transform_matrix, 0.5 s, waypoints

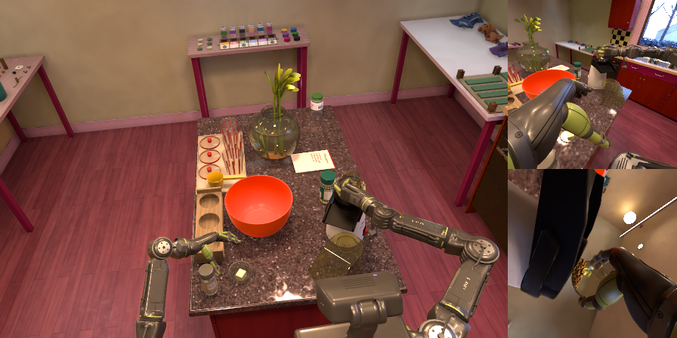R 666 -190 1203, 94 -32 -12, 32 95 1, 69, tips 15 7 124, 24 91 126, 6 90 126, -10 43 56, -22 42 51. L 404 294 1211, -32 -66 -69, -79 59 -20, 96, tips 15 12 123, 21 -106 124, 4 -106 125, -13 -107 122, -28 -104 102. Base. Camera -377 233 2267, 75 -4 -66, -12 -99 -7
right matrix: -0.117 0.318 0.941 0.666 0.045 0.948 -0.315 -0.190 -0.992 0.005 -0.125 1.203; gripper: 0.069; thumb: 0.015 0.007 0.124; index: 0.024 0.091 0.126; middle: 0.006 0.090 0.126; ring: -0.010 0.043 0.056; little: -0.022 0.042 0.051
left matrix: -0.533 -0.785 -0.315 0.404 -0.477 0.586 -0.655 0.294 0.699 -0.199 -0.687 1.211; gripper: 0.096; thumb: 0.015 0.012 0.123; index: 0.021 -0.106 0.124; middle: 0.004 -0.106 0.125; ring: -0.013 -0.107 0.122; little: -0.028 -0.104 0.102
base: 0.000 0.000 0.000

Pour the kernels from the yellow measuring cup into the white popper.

right matrix: -0.036 0.262 0.964 0.663 0.009 0.965 -0.262 -0.187 -0.999 -0.001 -0.037 1.203; gripper: 0.054; thumb: 0.016 0.026 0.123; index: 0.023 0.081 0.126; middle: 0.006 0.081 0.125; little: -0.021 0.041 0.051
